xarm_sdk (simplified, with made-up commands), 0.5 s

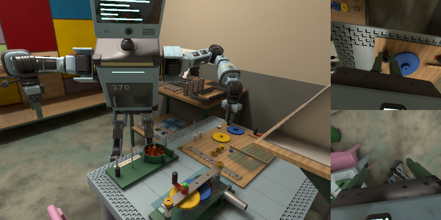R 393 -389 932, 1 0 -100, -81 -58 -1, 110. L 185 597 759, 0 0 -100, 84 54 0, 19. Base. Camera 1263 96 1308, -91 9 -40, 9 100 2
right.set_servo_cartesian([393.4, -388.5, 931.5, -179.6, -0.4, -54.5])
right.set_gripper_position(850)
left.set_servo_cartesian([185.2, 597.1, 758.8, 179.9, -0.2, 122.4])
left.set_gripper_position(151)
base.move(0.0, 0.0, 0.0)

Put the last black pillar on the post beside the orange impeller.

left.set_servo_cartesian([188.0, 592.0, 772.8, 179.9, -0.2, 122.4])
left.set_gripper_position(77)
base.move(-0.1, 0.1, 0.0)
